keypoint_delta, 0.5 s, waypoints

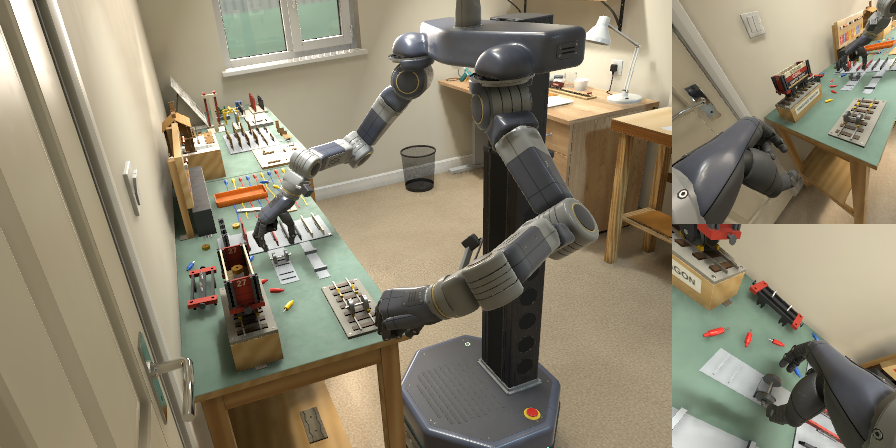R -236 654 1278, 0 100 0, -96 0 -29, 59, tips 15 10 125, 24 83 126, 6 83 125, -10 41 66, -21 39 59. L 43 578 751, -15 92 37, 94 25 -22, 18, tips 15 -24 124, 15 -69 125, 6 -43 74, -10 -40 66, -22 -39 60. Base. Camera 719, -5 43 90, 99 11 0

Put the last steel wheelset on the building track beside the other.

R501526499496501498504501501i500500500m500500500r500500500l500500500 L500500500495499501504501499t500500500i500500499m500500500r500500500l500500500 B500500500
